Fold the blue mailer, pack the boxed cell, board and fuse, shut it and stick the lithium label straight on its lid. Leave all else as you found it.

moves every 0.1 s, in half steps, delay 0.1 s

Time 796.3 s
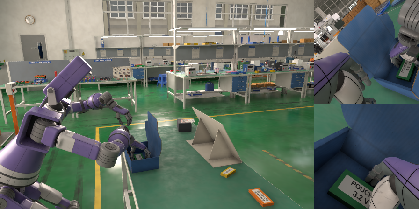C514 R470667579500600500595500531075t515502624i521591625m504592625r487591621e442618495 L444623619519598504406517531025t515474624i521433625m504433625r487433622e356604668

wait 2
R500484500 L492468523500502500500
R500462500 L481436545500504500500
R500436500m500499500 L476424551500504500500
R500420500e513458504 L478428548500504500500
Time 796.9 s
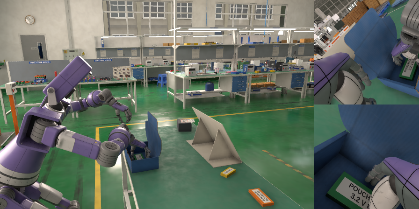C514 R470663579500600501595500531075t515502624i521591625m504593626r487591621e442617495 L442616623519598503407517532025t515474624i521433625m504433625r487433622e353600669

R502412501e515452506 L483440539500504500500
R500418492t500497500i500503500m500502499r501504500e513458499 L488458528499504502500
R498444456i500504500m500503499e504472462 L494478515
R499468415t500497500m500503500e493484419
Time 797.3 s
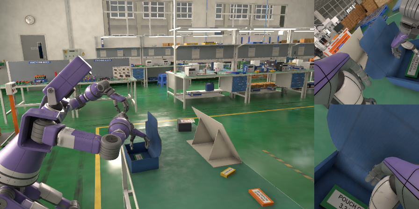C514 R470647579500600501595500531075t515502624i521592625m504592626r487592621e445608495 L438604631519598503408517535025t515474624i521433625m504433625r487433622e349595670

R507488392500498500500e483490398
R518494391500494500500
R523496394499492502500
R524496397499492502500
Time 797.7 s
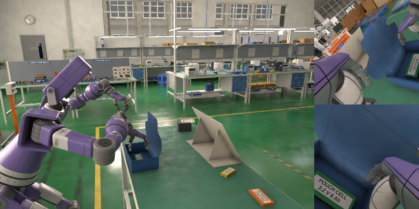C514 R471640558500600501595500533082t515498624i521595625m504596625r488595621e442605474 L438602632519598502408517535025t515474624i521433625m504433625r487433622e349595670

R525496395500494500500
R529498396500494500500
R544500408500492500500e456478434
R562502424498490499500
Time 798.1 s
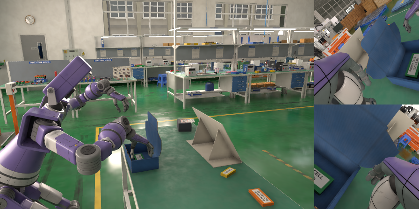C514 R477639535500600501593500538082t515498624i521595625m504596625r488595621e431603453 L438602632519598502408517535025t515474624i521433625m504433625r487433622e349595670

R584506457498490499500
R600512492500492500500
R608516513500492500500
R602514520500492500500
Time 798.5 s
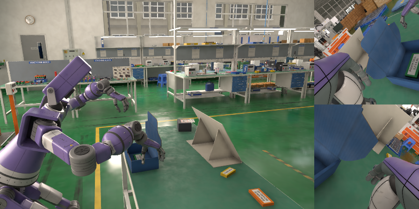C514 R494641525499600500590500544082t515498624i521595625m504596625r488595621e430601452 L437602632519598503408517535025t515474624i521433625m504433625r487433622e349595670

R582510518501492498500
R558508514
R531504508499498498500
Re508492510
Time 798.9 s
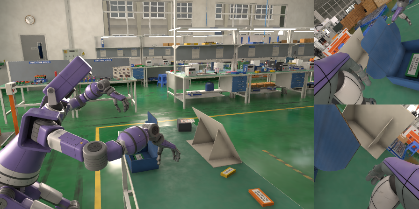C514 R512643528499600501587500549082t515498624i521595625m504596625r488595621e438603464 L438602632519598503408516535025t515474624i521433625m504433625r487433622e349595670

hold
hold
hold
R500502500 B505497500
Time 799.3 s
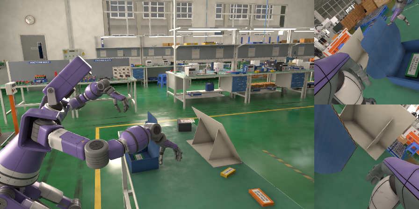C514 R514643528500600500587500550082t515498624i521595625m504596625r488595621e438602465 L438602632519598503408516535025t515474624i521433625m504433625r487433622e349595670

B514493500
L504502499 B524488499
B533483499
B541478499
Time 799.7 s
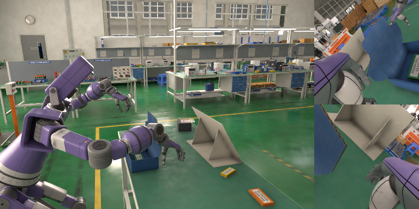C514 R519643527500600500587500549082t515498624i521595625m504596626r488595621e444602464 L443602631519598503408517535025t515474624i521433625m504433625r487433622e355595669

B548475499
B553473499
B558470499
B559469498
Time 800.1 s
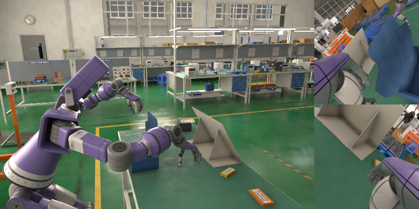C514 R541643522500600500587500549082t515498624i521595625m504596625r488595621e466602459 L465602626519598503408517536025t515474624i521433625m504433625r487433622e377595664

B559470498
B556471499
B554472499
B550474499
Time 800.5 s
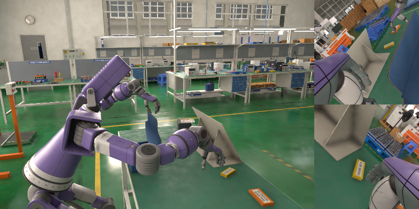C514 R570644515500600500587500549082t515498624i521595625m504596625r488595621e494602452 L494603620519598502408516536025t515474624i521433625m504433625r487433622e406595658

B543478499
R496496501500500500500 B536481499
B527486499
B517491499
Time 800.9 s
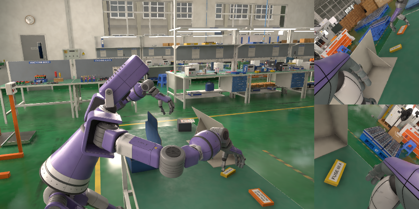C514 R591644509500600500587500548082t515498624i521595625m504596625r488595621e515602447 L517603614518598502408516536025t515474624i521433625m504433625r487433622e428595653

B508496500
hold
hold
hold
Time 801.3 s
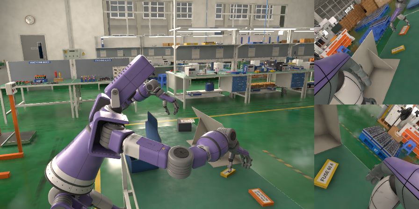C514 R597644508499600500588500548082t515498624i521595625m504596625r488595621e520602446 L522603613518598502408516536025t515474624i521433625m504433625r487433622e434595652

hold
R536504466500514500500
R567504433500528500500
R581504418500532500500
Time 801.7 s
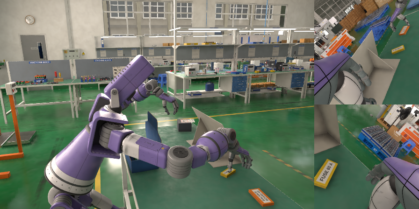C514 R599644506500600500589500545082t515498624i521595625m504596625r488595621e520602447 L521603613519598502408516536025t515474624i521433625m504433625r487433622e433595652

R578506423500530500500
R567504435499528498500
R547502454499520498500
R523500475
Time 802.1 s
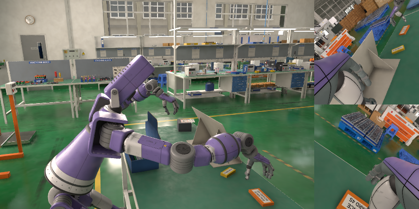C514 R615645489499600500597501524082t515498624i521595625m504596625r488595621e524601453 L522603613519598502408516536025t515474624i521433625m504433625r487433622e433595652

R508500492
hold
hold
R500500500500502500500
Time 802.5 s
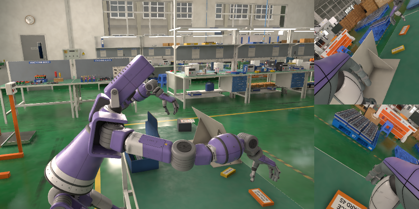C514 R618645486500600500598500520082t515498624i521595625m504596625r488595621e525600456 L521602613519598502408516536025t515474624i521433625m504433625r487433622e433595652

R500500500
R498518501
R497550503
R498576501
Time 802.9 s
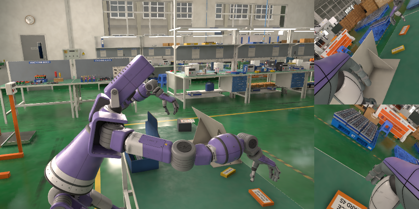C514 R618645486500600500598500519082t515498624i521595625m504596625r488595621e524601456 L521602613519598502408516536025t515474624i521433625m504433625r487433622e433595652

R499584502500498500500e497530512
R499574502
R498556499
R500534500
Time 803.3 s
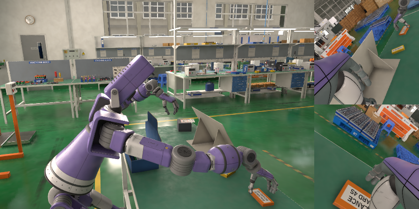C514 R618663487499600500598501520082t515498624i521595625m504596625r488595621e524608458 L521603613519598502408516536025t515474624i521433625m504433625r487433622e433595652

R500516500
hold
hold
Rt500505500i500495500m500495500r500494500
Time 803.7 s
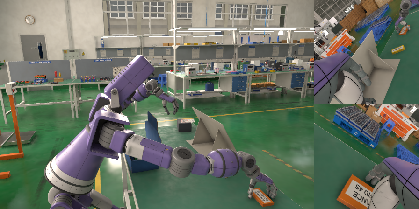C514 R618667487500600500598500520082t515498624i521595625m504596625r488595621e524610459 L521602613519598502408516536025t515474624i521433625m504433625r487433622e433595652

hold
Rt500505500i500495500m500495500r500494500
Rt500505500i500495500m500495500r500494500
Rt500505500i500495500m500495500r499495500
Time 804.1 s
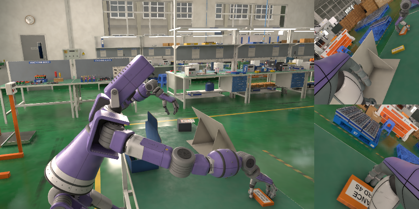C514 R618667487500600500598500520072t515503624i521590625m504591625r488589621e524610459 L521603613519598502408516536025t515474624i521433625m504433625r487433622e433595652

Rt500505500i500495500m500495500r499495500
Rt500505500i500495500m500495500r500495500
Rt500505500i500495500m500495500r500495500
Rt500505500i500495500m500495500r500495500
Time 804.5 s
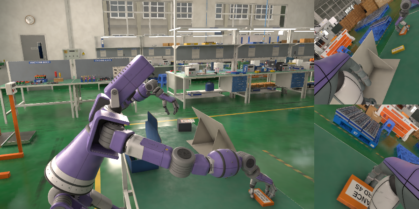C514 R618667487500600500598500520059t515510624i521583625m504585625r487582621e524610459 L521603613519598502408516536025t515474624i521433625m504433625r487433622e433595652

Rt500504500i500495500m500495500r500495500
Rt500499500i500495500m500495500r500500501
Ri500501500m500495500r500501500
Rm500495500
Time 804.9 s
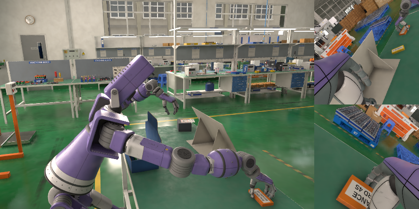C514 R618667487500600500598500520054t515510624i521579626m504579625r487579622e524610459 L521603613519598502408516536025t515474624i521433625m504433625r487433622e433595652

Rt500504500i500498500m500500499r500499500
Rt500510499i500494499m500499499
Rt500516499i500491499m500498499r500498500
Rt501515499m500495500r500498500
Rt501515498i500491499m500494499
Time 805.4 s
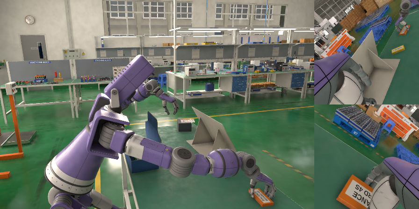C514 R618667487500600500598500520052t515512624i521578625m504579625r487579622e524610459 L521603613519598502408516536025t515474624i521433625m504433625r487433622e433595652

Ri500490499r500497500
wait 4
R499500502
hold
hold
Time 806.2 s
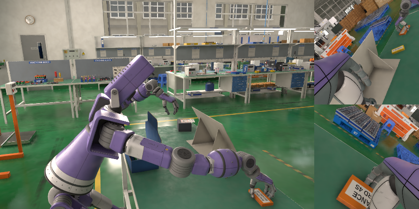C514 R618667487500600500598500520051t516512624i521578625m504578625r487578622e524610459 L521603613519598502408516536025t515474624i521433625m504433625r487433622e433595652

hold
R498484499 L496494530500504500500
R498466499 L493490558500506500500
R500442500 L494490556500506500500
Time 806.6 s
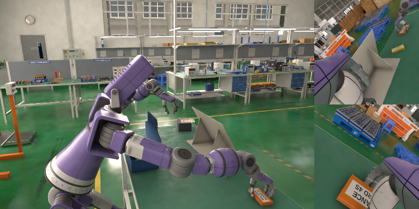C514 R618665487500600500598500520051t516512624i521578625m504578625r487577622e524609459 L521602618519598502409516538025t515474624i521433625m504433625r487433622e432595652

R497432505t499515499 L496494540500504500500
R475450531500498500500 L496498522500502500500
R454478558500494500500
R454490558500494500500e495496480
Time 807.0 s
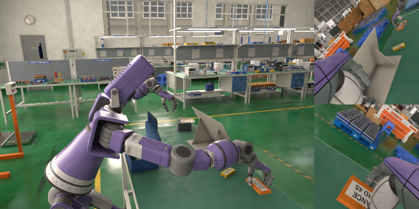C514 R614654491500600500598500521051t515512624i521577625m504578625r487578622e523605454 L520601625519598501410517541025t515474624i521433625m504433625r487433622e428593652

R466494545499496502500
R484496523
R494500507500498500500
hold
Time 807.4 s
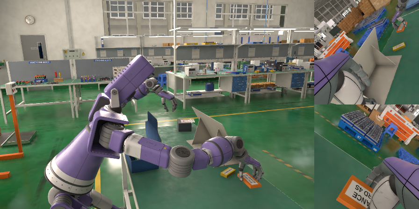C514 R608653499500600500597500524051t515512624i521577625m504578625r487578622e522605451 L520601625519598502410517540025t515474624i521433625m504433625r487433622e428593652

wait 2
Rt501516498i500492499
B496501500
B487503500
B475506500
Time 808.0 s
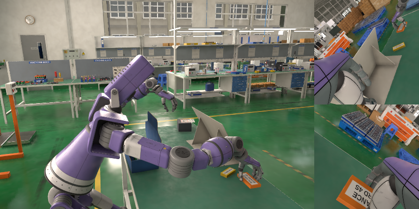C514 R608653499500600500597500524051t515512624i521577625m504578625r487578622e521605451 L520601625519598502410516540025t515474624i521433625m504433625r487433622e428593652

L494496500 B463509500
B452511500
B444513500
B440514499
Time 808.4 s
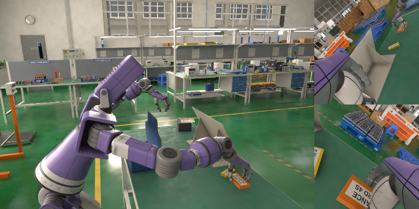C514 R593653499500600500597500524051t515512624i521577625m504578625r487578622e506605451 L505601625518598501410516540025t515474624i521433625m504433625r487433622e413593652

B440514499
B442513500
B447512500
R500498500 B457510500
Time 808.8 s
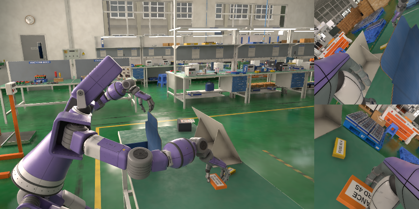C514 R565653498500600500597500524051t515512624i521577625m504578625r487578622e479605450 L478601624519598501410517541025t515474624i521433625m504433625r487433622e386593651

B467508500
B479505500
B492502500
hold
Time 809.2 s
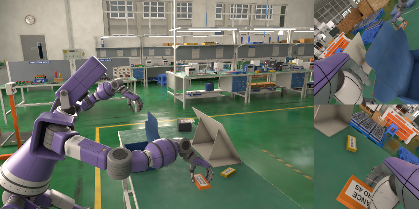C514 R549652497500600500597500524051t515512624i521577625m504578625r487578622e463605449 L461600623519598501410517541025t515474624i521433625m504433625r487433622e370593651

hold
hold
hold
hold
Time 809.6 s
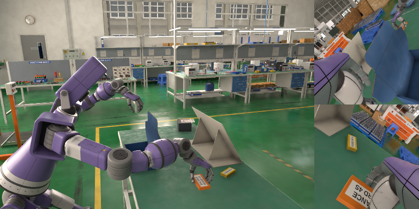C514 R550653497500600500597500524051t515512624i521577625m504578625r487578622e464605449 L462601623519598501410516541025t515474624i521433625m504433625r487433622e370593651

hold
hold
R456484511
R411466522500498500500
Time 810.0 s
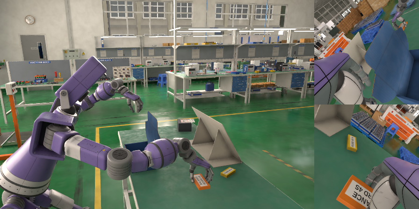C514 R549653497500600500597500524051t515512624i521577625m504578625r487578622e463605449 L462601623519598501410517541025t515474624i521433625m504433625r487433622e370593651

R395460524
R394462526499498502500
R396462527499496502500e478482459
R394460526
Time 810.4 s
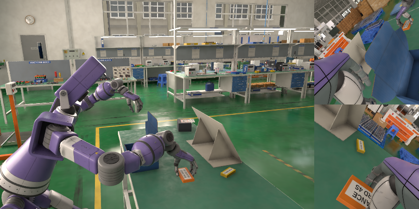C514 R532646502501600500597499525051t515512624i521577625m504578625r487578622e457604438 L462600623519598501410517541025t515474624i521433625m504433625r487433622e370593651

R393460528501498502500
R394462534501498502500
R403470549499496502500
R411476566
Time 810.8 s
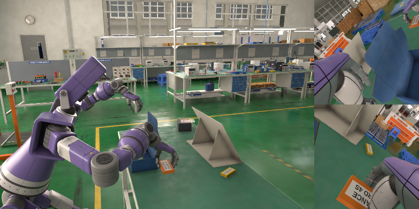C514 R506637509501600500596499527051t515512624i521577625m504578625r487578622e454601432 L462600623519598501410517541025t515474624i521433625m504433625r487433622e370593651

R427486582i499492499m501496500r501497499e540498560
R436492597e549500583
R443496601e547506597
R443498599e540508599
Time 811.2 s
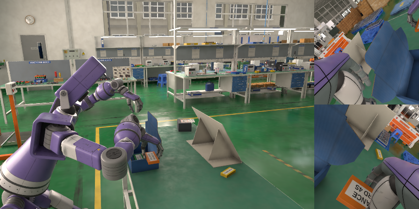C514 R489634526500600500596500528051t515512624i520578625m504578625r488577622e462601444 L462600623519598502410517541025t515474624i521433625m504433625r487433622e370593651

R445498601500498500500e533504610
R449500602e525504612
R456504604e516504614
R462510608502498501500e508490612
